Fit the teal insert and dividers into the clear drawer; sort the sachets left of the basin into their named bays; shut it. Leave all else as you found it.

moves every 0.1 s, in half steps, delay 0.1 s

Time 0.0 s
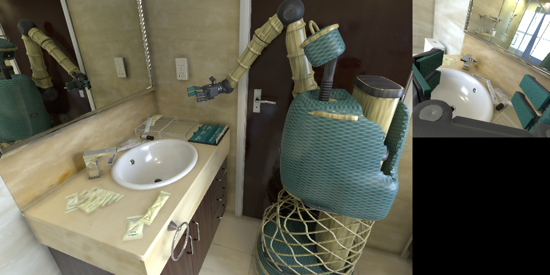C527 R473583552412507453453499588112e592488539

hold
R500496500
R500488500e500488500
R502478499e498476501
R502468499e498466501
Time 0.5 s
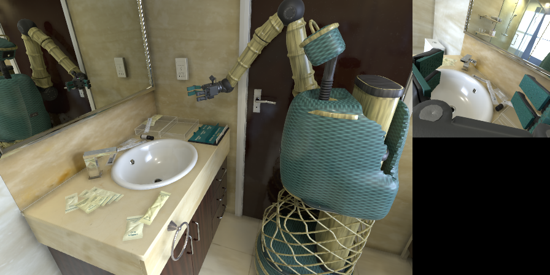C527 R473582552412507453453499588112e592487539

R500460500e502462499
R500450500e509458499
R499450498e509458499
R500458500e502460499
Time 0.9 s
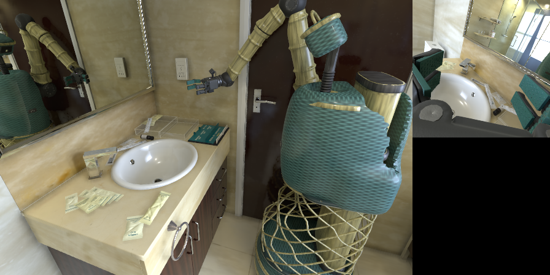C527 R473571552412507453453499588112e593479539

R500462500e500460500
R500460500e500460500
R500462500e498460501
R500460500e498460501
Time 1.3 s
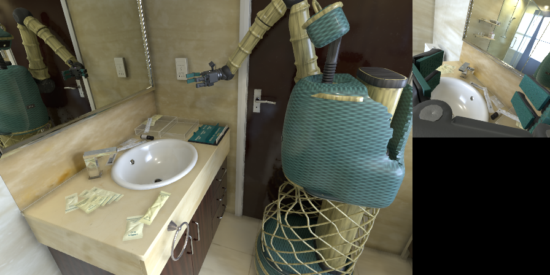C527 R473562552412507453453499588112e594470539

R499458498e500458500
R500458497e500458500
R502458499e500458500
R500458500e500458500
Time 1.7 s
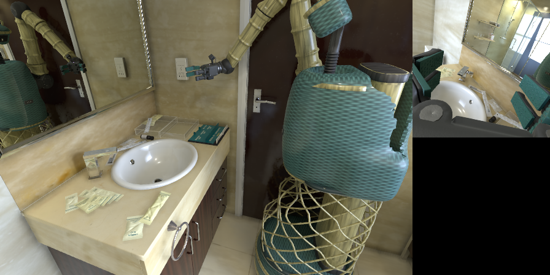C527 R473554552412507453453499588112e594461539

R500460500e498460501
R500462500e497460500
R500462500e498460501
R499458498e500460500
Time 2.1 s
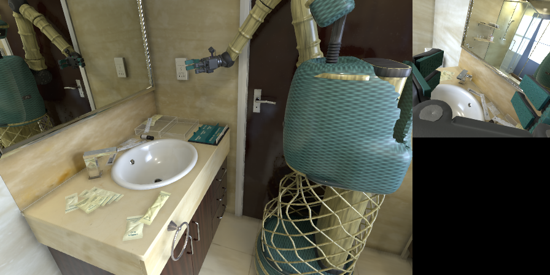C527 R473545552412507453453499588112e594452539

R500458500e500460500
R502460499e498460501
R500466500e494460502
R500476500e488466501
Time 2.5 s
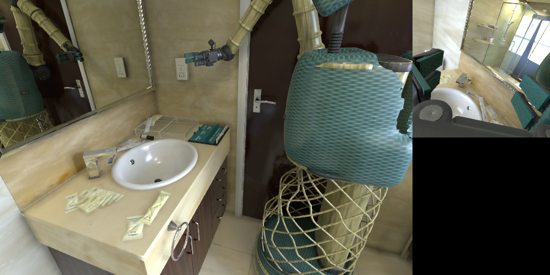C527 R473536552412507453453499588112e594443539

R499488498e491480501
hold
hold
hold
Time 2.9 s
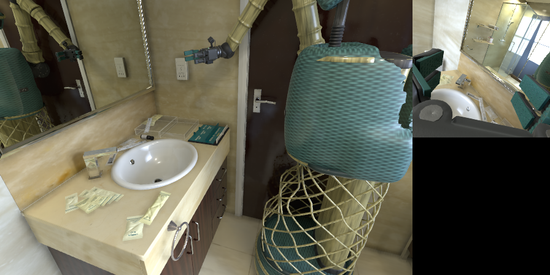C527 R473533552412507453453499588112e592438539

hold
hold
R500498500 B500500501
B500500505
B500500511
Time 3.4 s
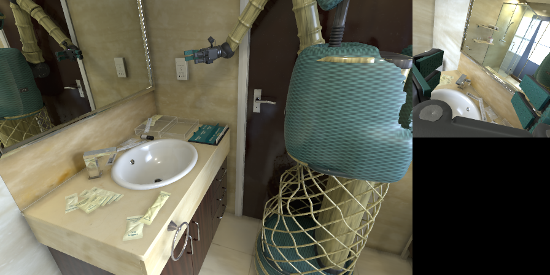C527 R473533552412507453452499588112e592438539

B500500517
B500500524
R500500497 B500500530
B500500535
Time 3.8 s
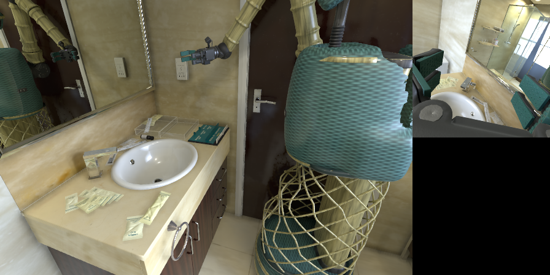C527 R470533544415507448448499585112e589438537

B500500541
R498498497 B500500546
B500500551
R500500497 B500500555
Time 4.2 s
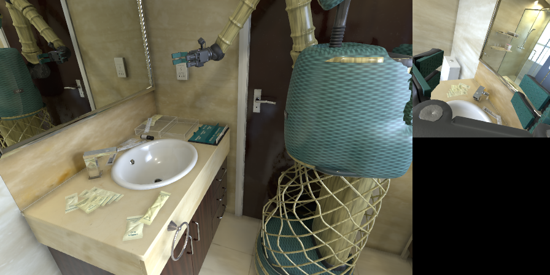C527 R462533519423507437436499577112e583438531

B500500560
B500500565
B500500569
B500500572
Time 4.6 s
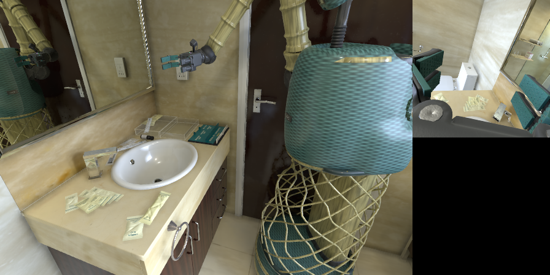C527 R459533486436507423423499564112e575438520

R500498497 B500500574
B500500578
B500500580
B500500581
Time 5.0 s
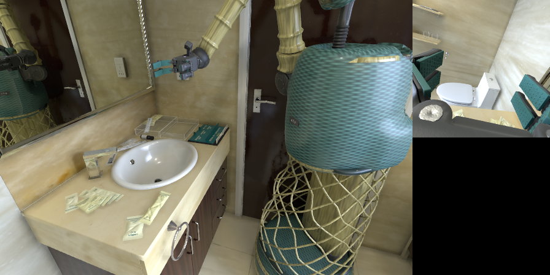C527 R463533445456507411410499544112e568438506

B500500583
B500500584
R502500499 B500500585
B500500583
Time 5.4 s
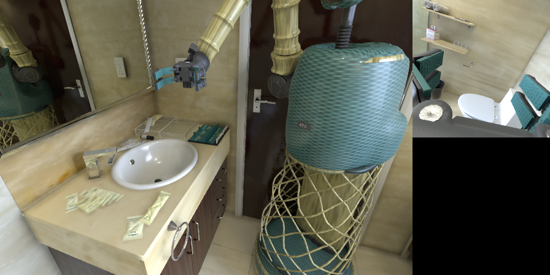C527 R478533403480507402402499520112e565438488

B500500584
B500500582
B500500582
B500500580
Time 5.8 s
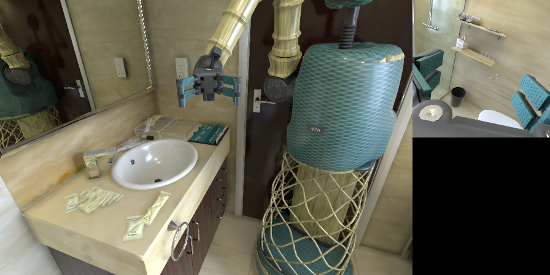C527 R503533366505507400400499495112e566438470

B500500577
B500500574
B500500572
B500500568
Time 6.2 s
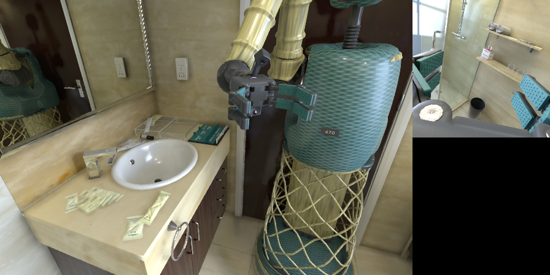C527 R535533338529507404404499471112e571438454

B500500564
B500500560
R498500501 B500500555
B500500550
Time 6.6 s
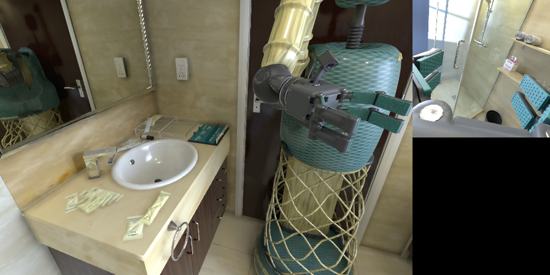C527 R564533322546507412412499453112e578438442

B500500545
R500498503 B500500540
B500500534
B500500528
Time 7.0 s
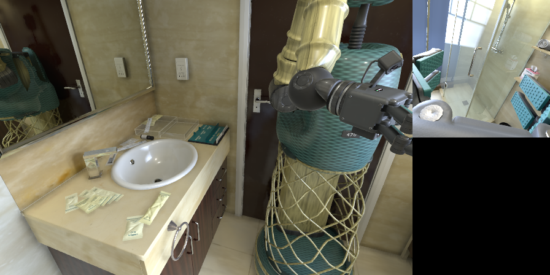C527 R586533314558507419419499442112e584438435

R498500501 B500500523
B500500517
R498500501 B500500510
hold
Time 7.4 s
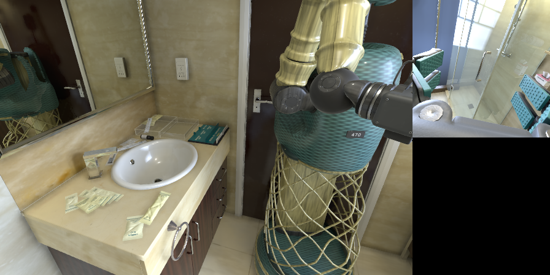C527 R597533311563507423422499437112e587438431

B506500501
B517500500
B529500500
B540500499
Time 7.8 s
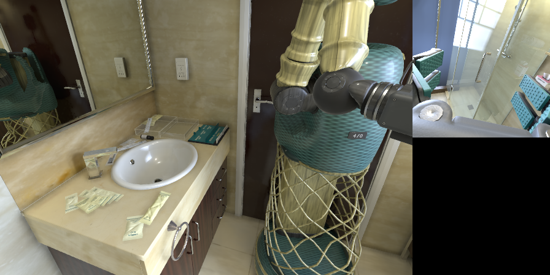C527 R597532307563507423423499437112e587438428

B550500499
B557500499
B560500500
B562500500
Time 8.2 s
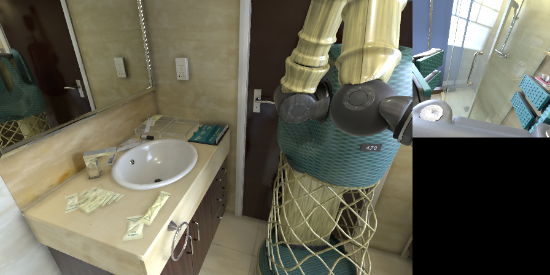C527 R595533284563507423423499437112e585438407

B561500500
B558500500
B550500500
B541500500
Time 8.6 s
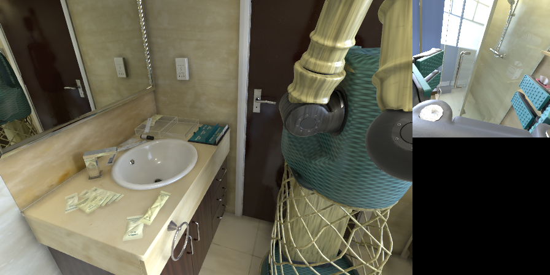C527 R593533257563507423423499437112e583438380

B530500500
B518500500
B507500499
B500500494
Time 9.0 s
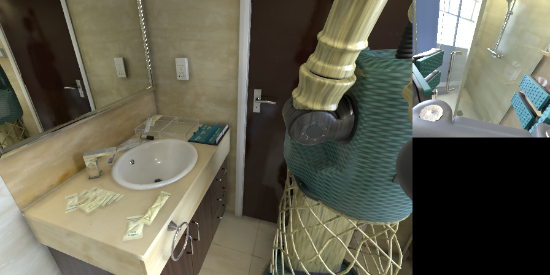C527 R592533246563507423423499437112e582438367

B499500486
B500500478
R496502498 B500500471
B499500464
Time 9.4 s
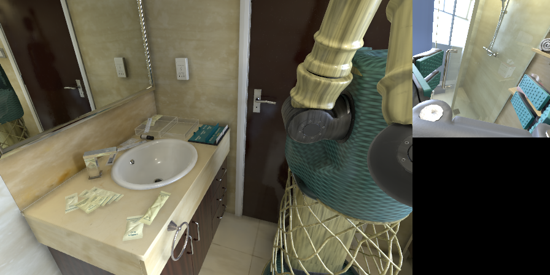C527 R585533249560507420420499440112e580438368

B499500456
B500500449
B500500443
R499500498 B500500438
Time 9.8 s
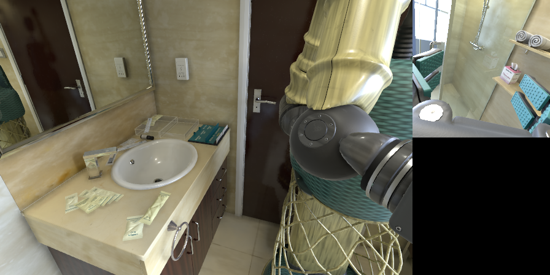C527 R560533257547507412412499453112e574438375

B500500433
R500498503 B500500429
B500500425
R500500500 B500500422
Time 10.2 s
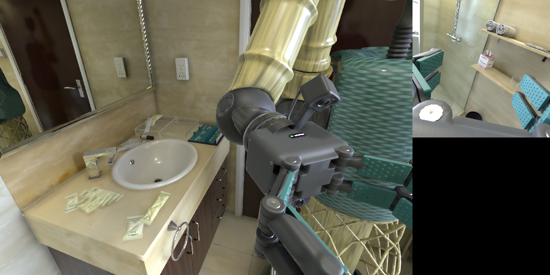C527 R527533275528507404404499472112e566438387

B500500420
B500500419
B500500419
B500500418
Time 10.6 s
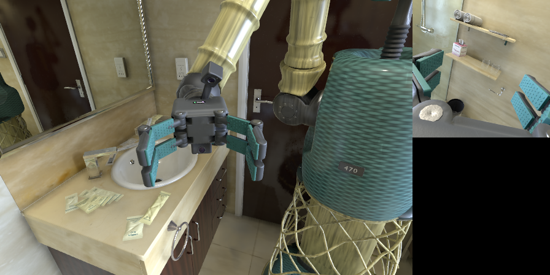C527 R495533305504507400400499496112e560438404

B500500420
B500500421
B500500424
B500500427
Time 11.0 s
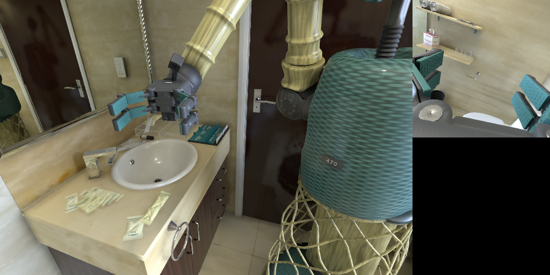C527 R471533341479507402402499521112e559438421

B500500432
B500500436
B500500442
R500500497 B500500447
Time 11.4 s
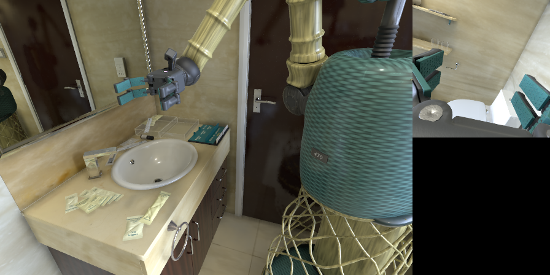C527 R460533371462507408408499538112e561438436

B500500454
R500500497 B500500461
B500500468
R500500497 B500500475
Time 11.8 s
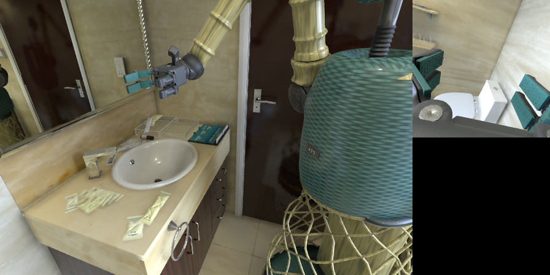C527 R455533398448507415415499553112e564438446

B500500483
R501500494 B500500491
hold
hold
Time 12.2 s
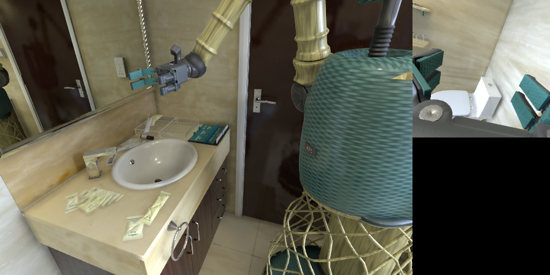C527 R454533406444507418417499556112e566438449

hold
hold
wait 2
R500504500502500499500
R501510502504498499500
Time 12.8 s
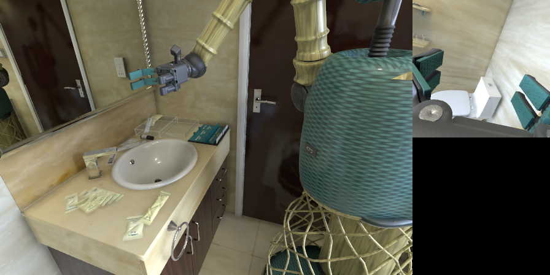C527 R454533405444507418417499556112e566438449

R501516504506498498500
R500522507508498497500
R501528509510498497500
R503532510515496497500e490502503
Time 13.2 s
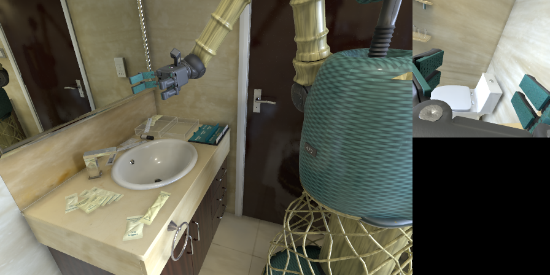C527 R454536406445511417417498555112e565439449

R503538510517496496500e488502504
R503542515517496496500e486504500
R504548519518494494500e484506499
R506552523523494494500e484506499
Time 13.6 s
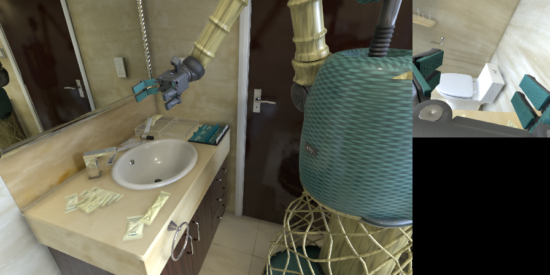C527 R455546410448524418415493552112e562439449

R507556527524494493500e483506497
R508560531527492493500e480508497
R510566537527490493500e477508499
R512568541530490493500e478510496
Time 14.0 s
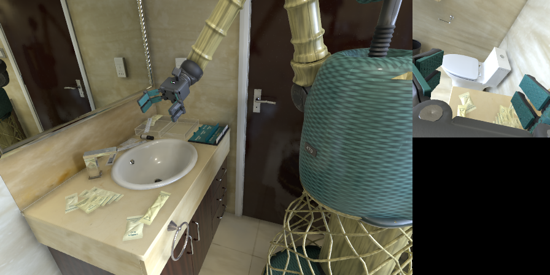C527 R456559416455541421411488545112e557441449

R514570547531490492500e479510495
R517570554534490493500e477510495
R519570560536488492500e475510496
R519572568536486492500e472512495
